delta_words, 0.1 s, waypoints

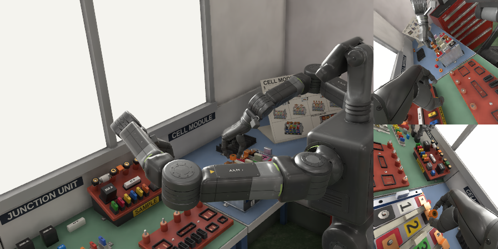R 115 733 1300, 0 100 0, -98 0 19, 11, tips 15 29 124, 16 64 125, 6 45 63, -10 42 56, -22 42 51. L -132 670 1124, 0 100 0, -71 0 -70, 24, tips 15 -19 124, 15 -74 126, 6 -43 74, -10 -40 66, -22 -39 59. Base. Camera 1724, -3 41 91, 100 8 0

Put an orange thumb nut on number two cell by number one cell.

R down 13 close 11t501511497i501489497m500500500r500500500l501500501 L left 1 tipaway 0 open 1t500501500i500500500m500500500r500500500l500500500 B500500500
